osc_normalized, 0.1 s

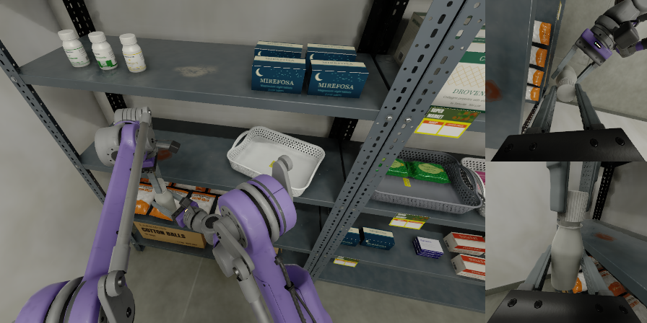R 577 -81 49, 92 37 -13, 37 -93 0, 49. L 564 -88 138, 0 0 -100, -91 41 1, 35. Camera 26 -45 712, 59 -39 -71, -56 -83 0

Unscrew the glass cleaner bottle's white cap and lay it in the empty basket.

[-0.002, -0.002, -0.003, 0.000, 0.000, -0.028, 0.01, 0.003, -0.001, 0.001, 0.002, 0.000, 0.321, 0.37]
